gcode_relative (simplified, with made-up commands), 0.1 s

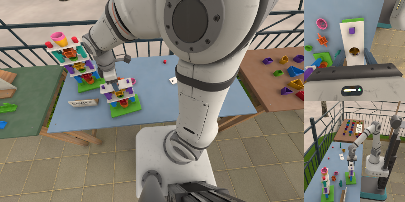R 356 300 242, 0 0 -100, -97 -23 0, 55. Base. Camera -11 145 704, 49 -4 -87, -8 -100 0

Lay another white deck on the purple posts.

G91 G1 X0.0 Y0.0 Z0.0 A0.0 B0.0 C0.0 S47.0
